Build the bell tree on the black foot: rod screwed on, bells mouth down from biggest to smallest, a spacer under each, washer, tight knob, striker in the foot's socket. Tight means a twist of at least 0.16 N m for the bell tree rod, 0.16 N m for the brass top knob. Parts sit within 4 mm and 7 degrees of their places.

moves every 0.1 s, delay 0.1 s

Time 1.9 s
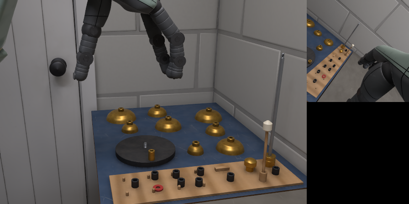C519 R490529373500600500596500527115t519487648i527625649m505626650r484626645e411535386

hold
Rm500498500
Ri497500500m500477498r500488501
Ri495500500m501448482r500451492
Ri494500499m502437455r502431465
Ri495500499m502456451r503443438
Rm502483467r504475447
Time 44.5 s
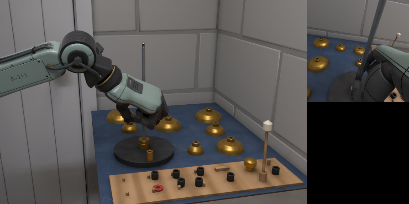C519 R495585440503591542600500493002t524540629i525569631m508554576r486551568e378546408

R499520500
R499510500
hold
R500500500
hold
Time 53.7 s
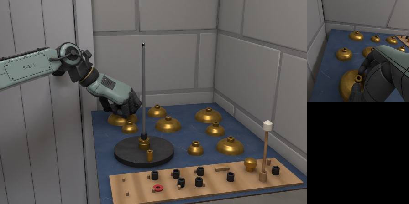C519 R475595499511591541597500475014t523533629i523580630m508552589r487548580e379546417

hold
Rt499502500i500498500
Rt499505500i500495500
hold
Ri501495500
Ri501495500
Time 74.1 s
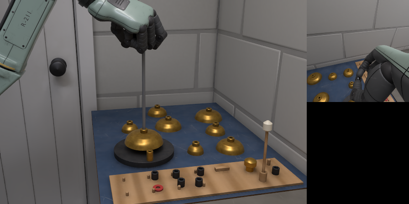C519 R495533440522585548591500459003t523540628i525569630m508554576r487552567e401555413

R500512500
R500526500
R499537500
R499544500
R500547500
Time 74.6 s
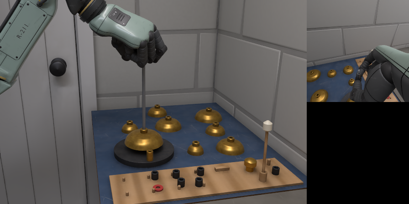C519 R495546440522585548591500459003t523540628i525569630m508554576r487552567e389558411

R500548499
R499549499
R499548500
R500543500
R500538499
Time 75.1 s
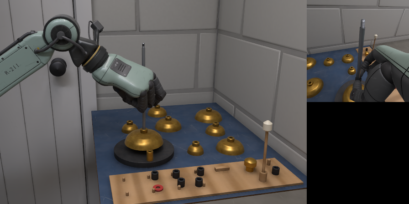C519 R495572441522585548591500459003t523540628i525569630m508554576r487552567e375560408

R499528499
R499517500
R499508500
hold
hold
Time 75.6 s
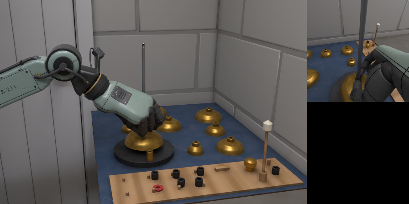C519 R495583440522585548591500459003t523540628i525569630m508554576r487552567e371560407

R500500500t501505498i501493496
R500499500t500502499i500498499
R500498499t500499500i500501500
R499498498
R498497496t500499500i500501500
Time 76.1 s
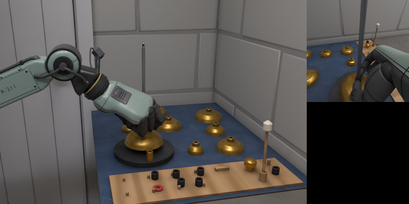C519 R495583440522585548591500459005t523538629i525570631m508554576r487552567e371560407

R497496494t500499500
R495495488t500497500i500503500
R492494484t500494500i499508500m500499505r500498505
R485489488499500501500t500494501i499508500m500498509r500497507
R479485494497501502500t500497500m500498509r500497508
